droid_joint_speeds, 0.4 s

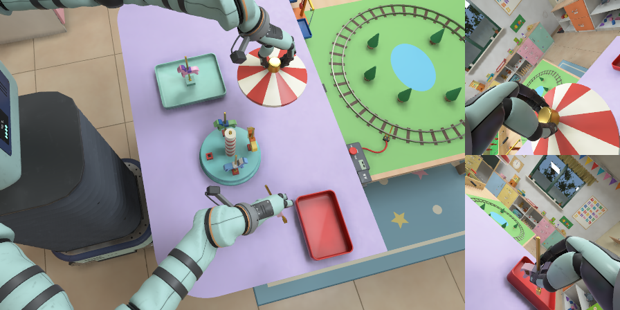R joints 60 74 -64 99 43 -39 80, 620 -302 149, 34 12 -93, 94 3 34, 10, tips 12 28 104, 17 51 104, 3 50 105. L joints 97 14 -48 43 75 -92 67, 683 -20 292, 0 0 -100, -100 9 0, 23, tips 12 -21 104, 18 -57 105, 4 -56 105. Torso joints 241. Base. Camera 473 -443 934, 9 34 -94, 97 -25 1

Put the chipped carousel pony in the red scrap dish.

[0.16, -0.60, -0.10, -1.02, -0.67, 0.20, -0.29, 1.00, 0.000, 0.000, 0.000, 0.000, 0.000, 0.000, 0.000, 0.000, 0.000, 0.00, 0.01, 0.00, 0.02, 0.01, -0.02, 0.01, 0.90, 0.000, 0.000, 0.000, 0.000, 0.000, 0.000, 0.000, 0.000, 0.000, -0.003, 0.000, 0.000, 0.000]
